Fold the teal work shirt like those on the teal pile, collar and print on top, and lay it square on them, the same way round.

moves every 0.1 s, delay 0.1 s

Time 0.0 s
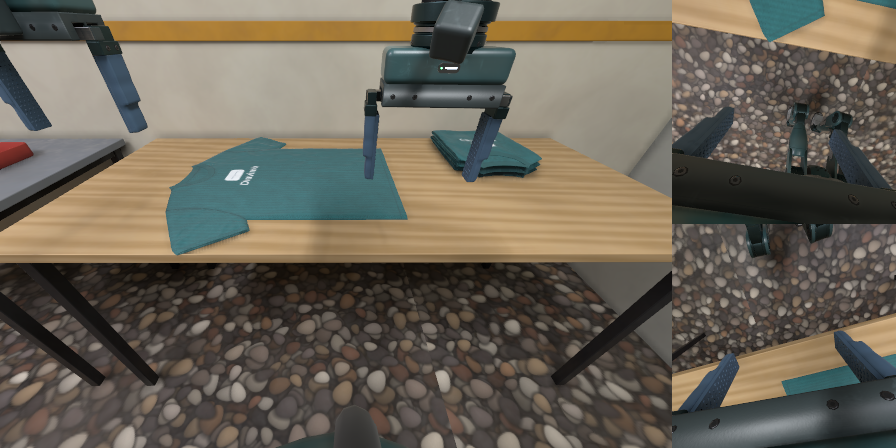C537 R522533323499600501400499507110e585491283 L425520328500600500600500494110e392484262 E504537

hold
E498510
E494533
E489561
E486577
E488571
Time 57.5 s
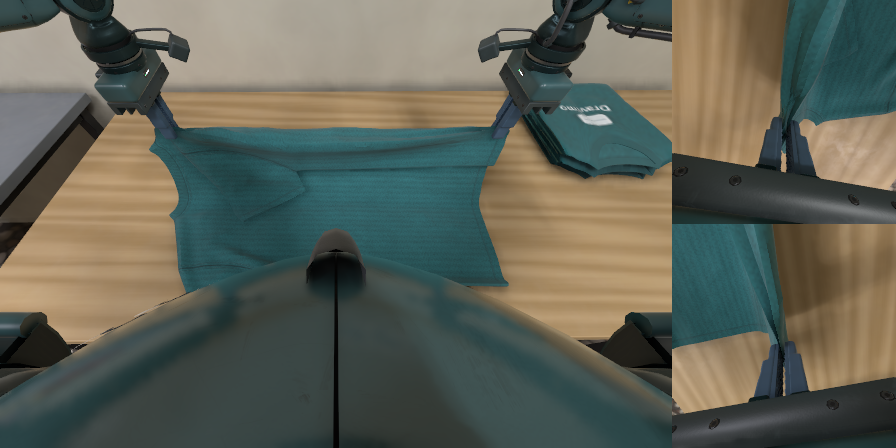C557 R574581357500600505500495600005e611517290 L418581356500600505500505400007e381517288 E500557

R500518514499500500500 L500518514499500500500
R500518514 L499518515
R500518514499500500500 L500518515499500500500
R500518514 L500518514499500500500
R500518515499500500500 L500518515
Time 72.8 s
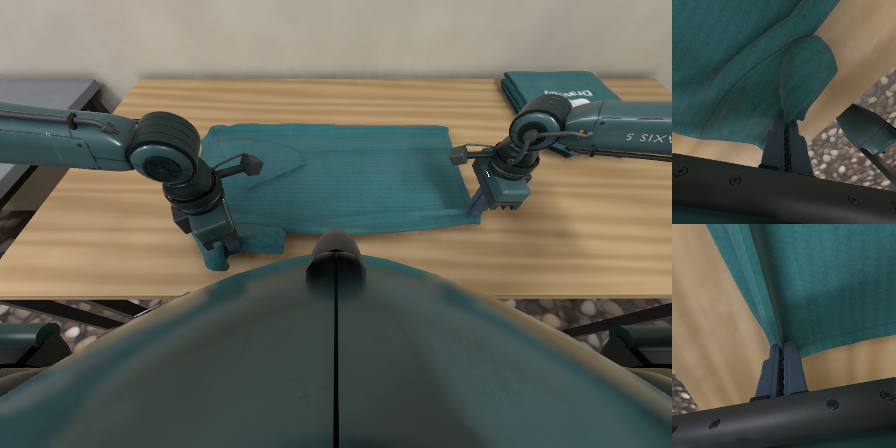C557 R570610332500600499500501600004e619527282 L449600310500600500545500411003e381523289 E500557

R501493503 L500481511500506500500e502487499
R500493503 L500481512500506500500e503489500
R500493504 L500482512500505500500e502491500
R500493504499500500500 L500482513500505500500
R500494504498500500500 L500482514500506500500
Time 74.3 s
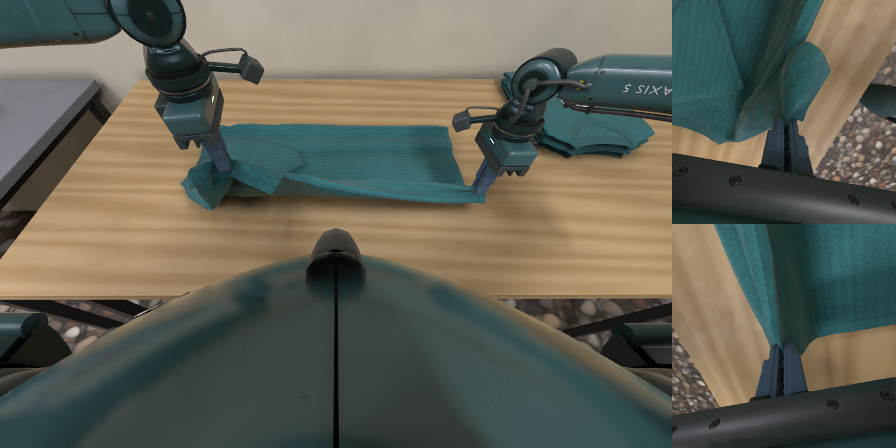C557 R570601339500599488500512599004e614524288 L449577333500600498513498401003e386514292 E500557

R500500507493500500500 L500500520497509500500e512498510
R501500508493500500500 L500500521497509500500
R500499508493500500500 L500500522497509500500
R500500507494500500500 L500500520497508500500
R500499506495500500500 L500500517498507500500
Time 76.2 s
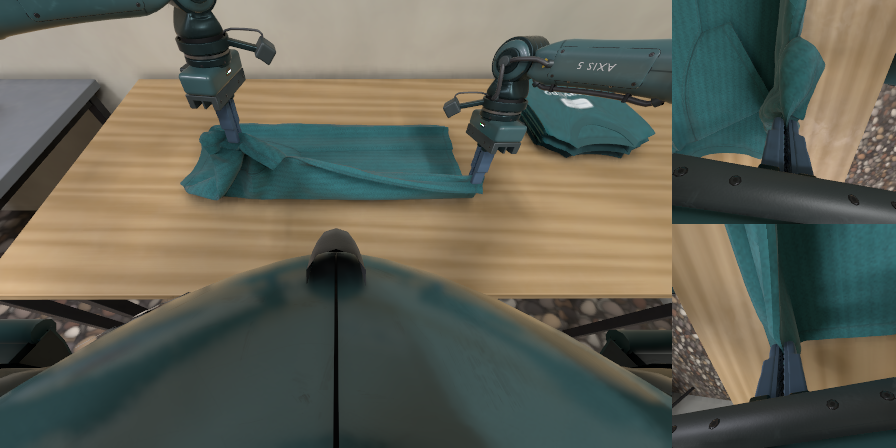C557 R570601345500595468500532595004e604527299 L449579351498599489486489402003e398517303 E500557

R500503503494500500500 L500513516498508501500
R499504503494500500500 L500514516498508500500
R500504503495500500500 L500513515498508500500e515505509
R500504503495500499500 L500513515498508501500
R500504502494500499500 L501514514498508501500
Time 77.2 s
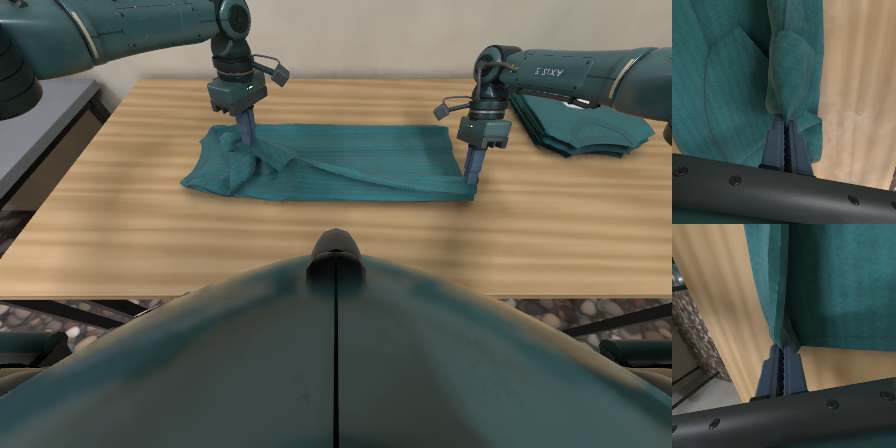C557 R570605348500587451500549587004e593533307 L450593366493598483462482410003e413526312 E500557

R500506502497500500500 L500517511500505501500
R500506502497500500500 L501517510500505500500
R500507501497500500500 L500518510500505500500
R500506501497500500500 L500518510500505500500
R500506501497500500500 L500517508499505501500
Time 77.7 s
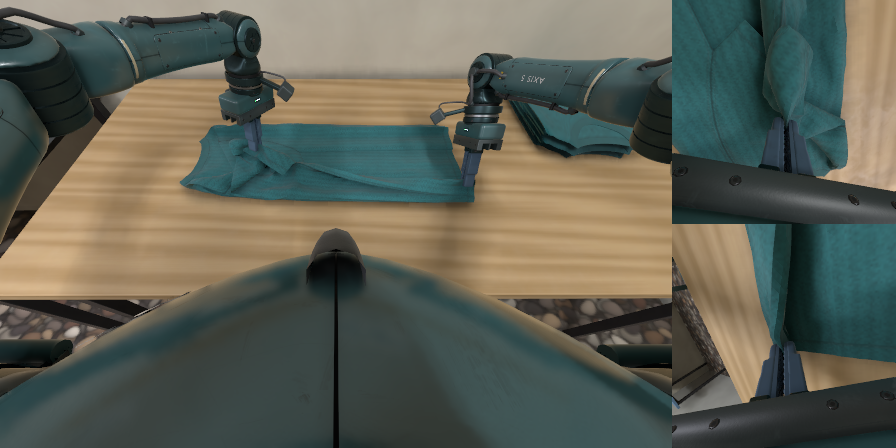C557 R570608349500584446500554584004e588537309 L450602371491598483453481414003e420532314 E500557

R500505501 L500514506500504501500
R500504500498500500500 L500511505500503500500
L500508504500502500500
R500502500
hold
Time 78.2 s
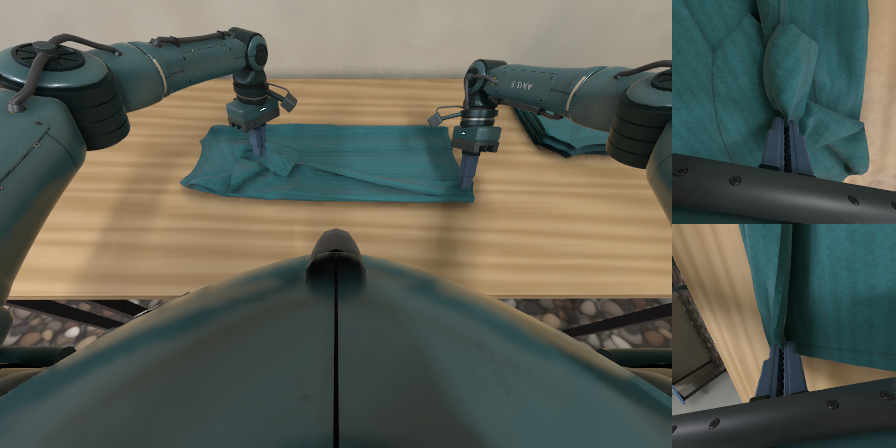C557 R570610349500582443500557582004e584540311 L450609374489598483449480416003e427538316 E500557

hold
hold
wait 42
R500498501500500500517 L500500500500500500517
R500496502500500500532 L500499500500500499533
R499494504 L500497501
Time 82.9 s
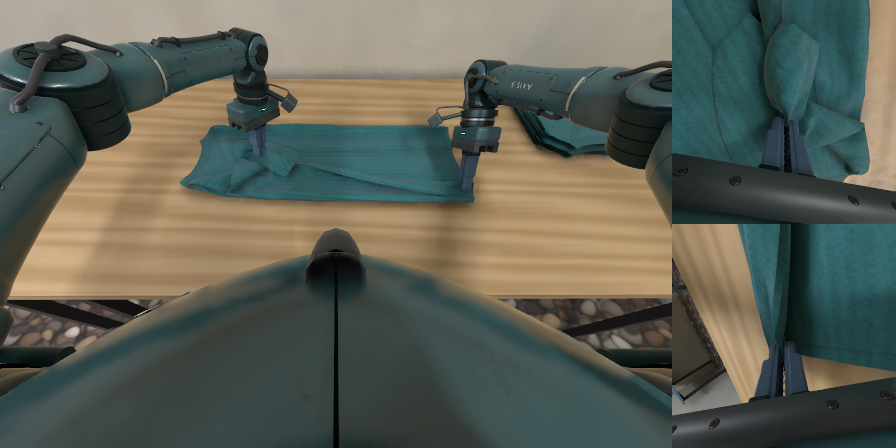C557 R570610349500582443500557582009e584540311 L450609374489598483449480416006e427538316 E500557

R499494506500500500530 L499495502500500500533
R500493508 L500494501
R500492509500500500514 L500492501500500500517
R500489510 L500489501
R500487511501500499500 L499486500e497489500
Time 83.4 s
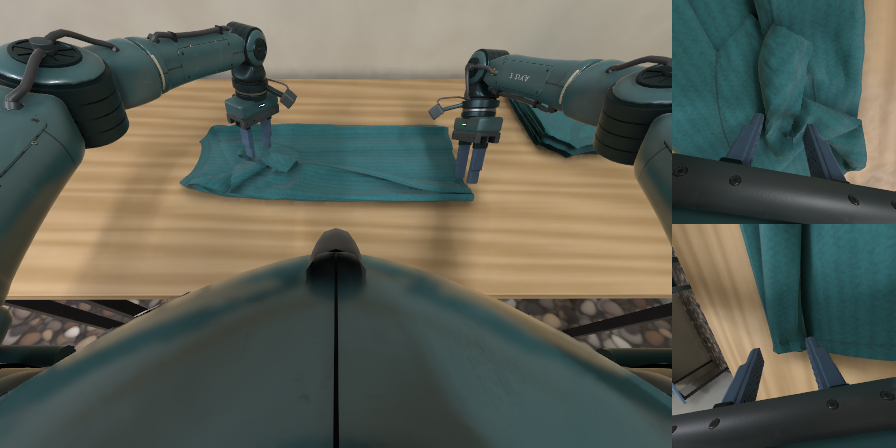C557 R570607352500583444500556583050e580540312 L450606374490598483449480416050e427537316 E500557

R500484512505500499500 L499483499504496498500
R500482512511500500500 L498480498507492496500
R501479511515500500500e528470489 L496478496509489495500
R501479509516500500500e530469486 L496478495509487495500
R500480507516500500500e529472484 L496480495508487496500
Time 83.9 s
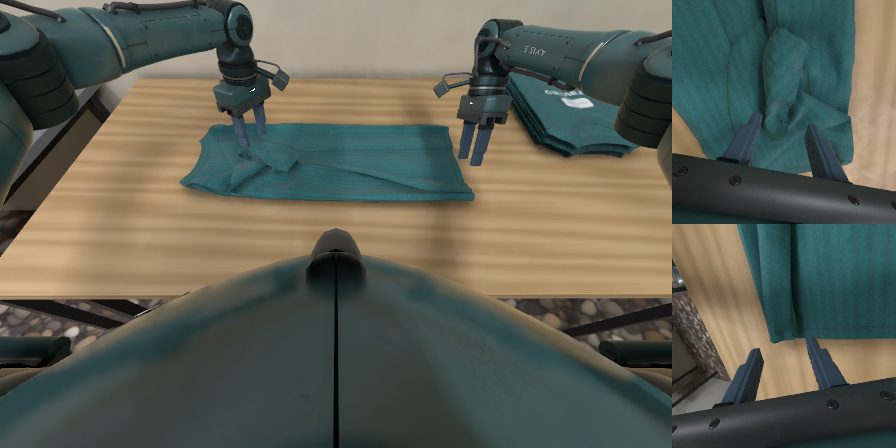C557 R570596359501591458500542591050e587528310 L448595374496600493458492409050e413527312 E500557

R499483505516500500500 L496484495506489497500
R500490503510500500500 L497492496503494498500
R500496501 L499497499
hold
hold
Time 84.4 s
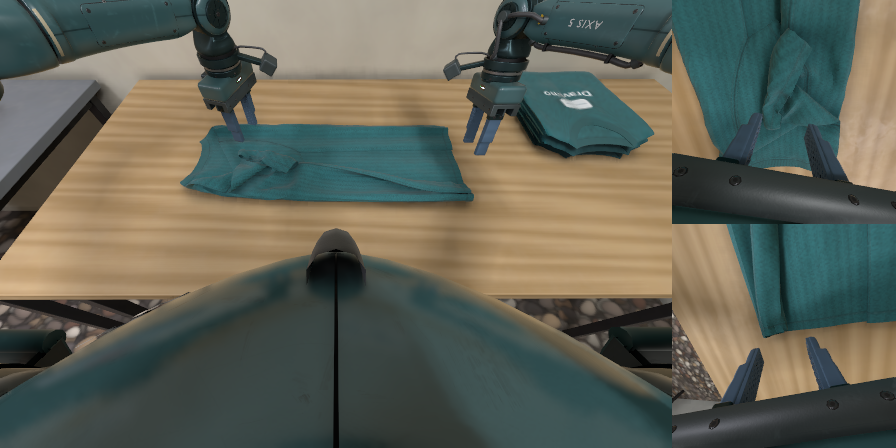C557 R570591361501597474500526597050e594523305 L447590372501600500470500405050e407524309 E500557

L499500497500496501500
L497501495500492501500
L495502493500488500500
L494502491500486500500
L494503490500484500500
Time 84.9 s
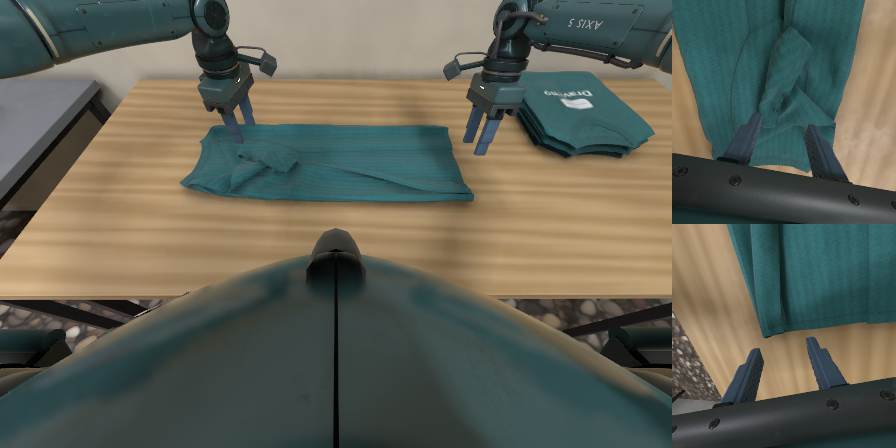C557 R570591361501597474500526597050e594523305 L446591370500600500480500402050e405524308 E500557

L494504490500484500500
L494505490500484500500
L495505490500484500500
L495506491500484500500e493496495
L495507491500484500497e493497495
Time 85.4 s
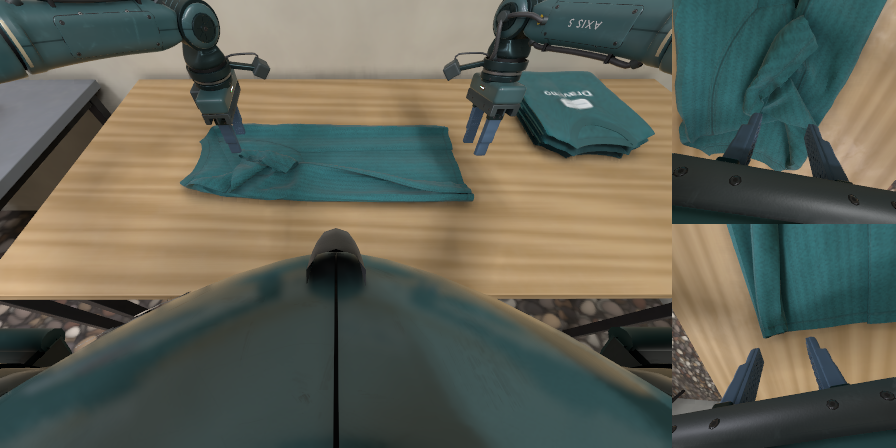C557 R570591361501597474500526597050e594523305 L443593365500600500509500400050e399524305 E500557

L495508490499484500500
L494509490499484500500
L495509491500485500500
L495509491500485500500
L495510491500484500500
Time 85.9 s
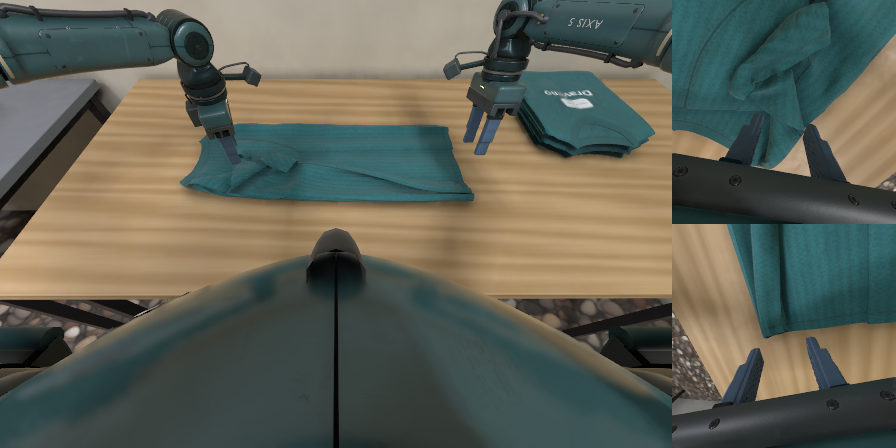C557 R570591361501597474500526597050e594523305 L440597360500600500537500407047e395524302 E500557

L495511490500484500500
L495512490500484500500
L496513491500485500500e496500497
L496515492500486500500e497502498
L497514494500488500500
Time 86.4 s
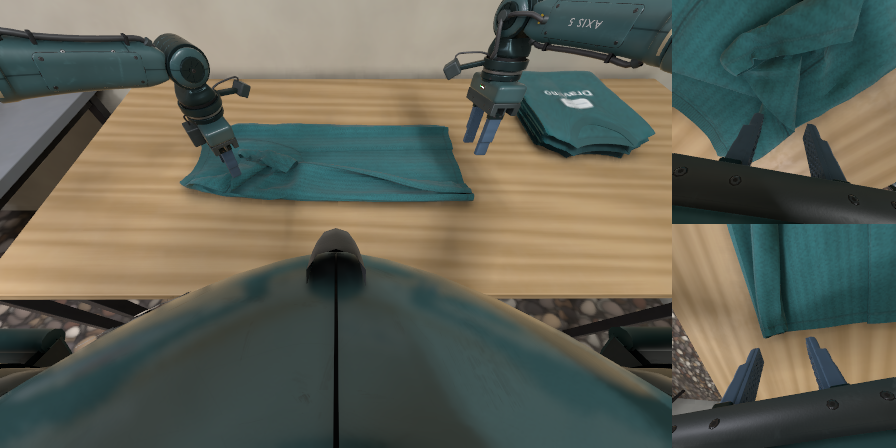C557 R570591361501597474500526597050e594523305 L438603356500600500561500421047e392525300 E500557

L497512495500491500500
L498509497500494500500
L499505498500497500500
hold
hold
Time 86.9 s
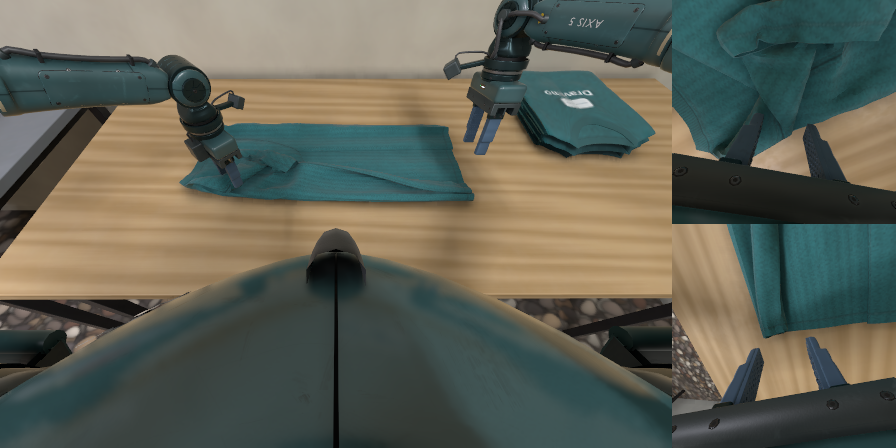C557 R570591361501597474500526597050e594523305 L437608353500600500572501431047e391527299 E500557

hold
L500502501
L500504501
L500507500
L500508500
L500509500
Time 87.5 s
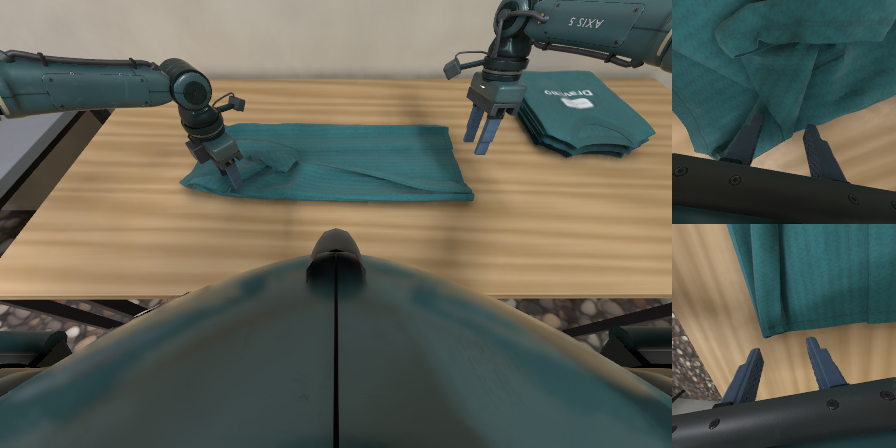C557 R570591361501597474500526597050e594523305 L436609354500600500572501431047e391528300 E500557

L500509501
L500509501
L500507500
L500505500
L500503500500499500493
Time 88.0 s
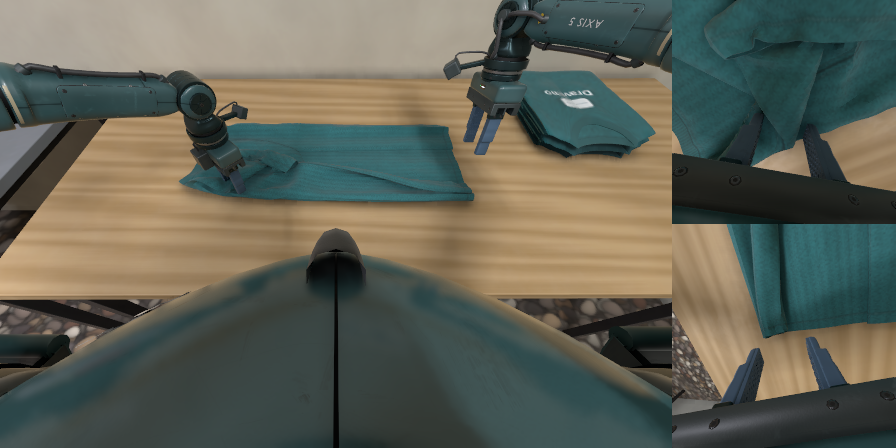C557 R570591361501597474500526597050e594523305 L436614354500600500572500431047e392530300 E500557

L501502500
L502501498500500500490
L503500497
L503500497500500500495
L503500498
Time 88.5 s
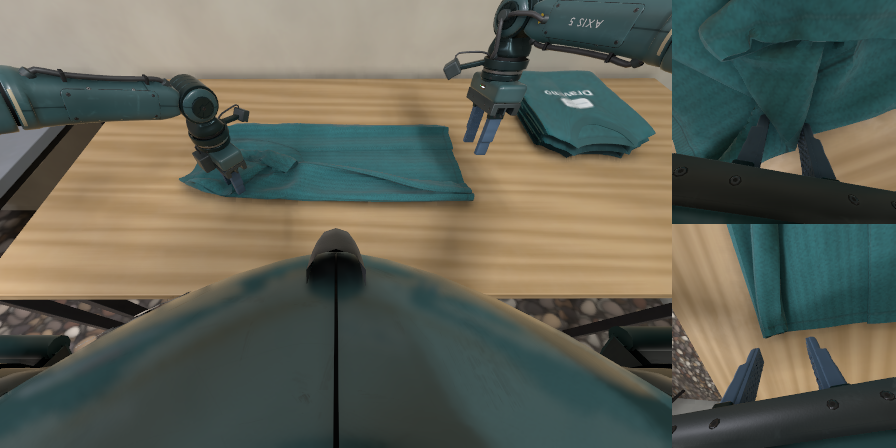C557 R570591361501597474500526597050e594523305 L437615353499600500573501431033e392530301 E500557

L503500498499500500494
L503500497
L503500497500500500494
L502501497
L502500498500500500492
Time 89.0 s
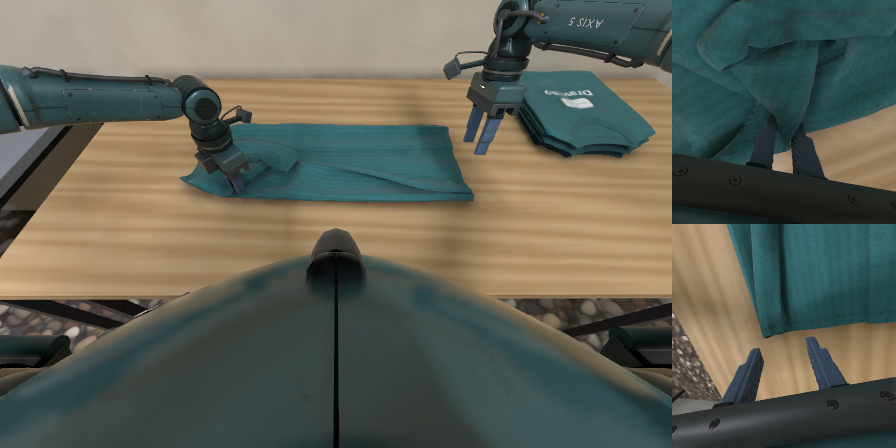C557 R570591361501597474500526597050e594523305 L439615352499600500573500431016e392530301 E500557

L503500497500500499492
L504500496
L503500497500500500495
hold
hold
